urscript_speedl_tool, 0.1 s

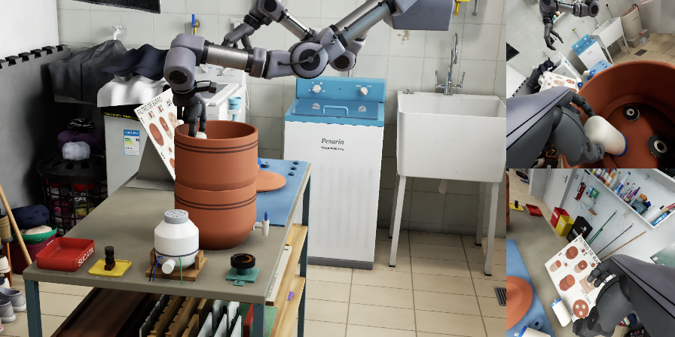R -52 369 2450, 1 100 0, -96 1 -29, 67, tips 15 6 124, 24 87 126, 5 87 125, -11 40 66, -27 38 59. L -141 465 1811, 0 100 0, -15 0 -99, 28, tips 15 -16 124, 23 -74 125, 5 -45 63, -12 -43 56, -28 -40 51. Base. Camera 754, 1 29 96, 100 -2 0

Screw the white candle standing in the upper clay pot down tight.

speedl(in_tool([0.000, 0.000, 0.000, 0.00, 0.00, 0.00]), a=5) # right
rq_move(79) # right
set_thumb([0.000, 0.000, 0.000]) # right
set_index([0.000, 0.000, 0.000]) # right
set_middle([0.000, 0.000, 0.000]) # right
set_ring([0.000, 0.000, 0.000]) # right
set_little([0.000, 0.000, 0.000]) # right
speedl(in_tool([0.001, 0.000, -0.010, 0.00, 0.00, -0.18]), a=5) # left
rq_move(219) # left
set_thumb([0.000, 0.090, 0.020]) # left
set_index([0.010, -0.090, 0.030]) # left
set_middle([0.000, 0.000, 0.000]) # left
set_ring([0.000, 0.000, 0.000]) # left
set_little([0.000, 0.000, 0.000]) # left
set_base([0.000, 0.000, 0.00])
